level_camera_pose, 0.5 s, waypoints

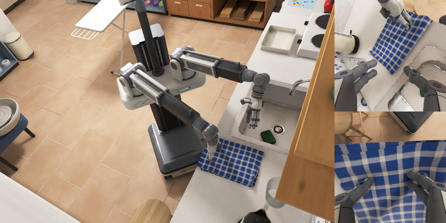R 39 1407 737, 7 100 -2, 48 -2 88, 70, tips 0 -44 145, 12 43 146, -12 43 147. L 239 1226 812, -27 81 -52, -10 51 85, 54, tips 0 36 146, 12 -35 147, -12 -35 147. Camera 2336, -14 78 61, 98 17 0
R510852434507600498548498588070t500500500i500500500m500500500 L560806453473581448490551585054t500500500i500500500m500500500

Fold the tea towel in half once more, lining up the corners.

R506852436507600498548498588070t500500501m500501500 L560806453473581448490551586054
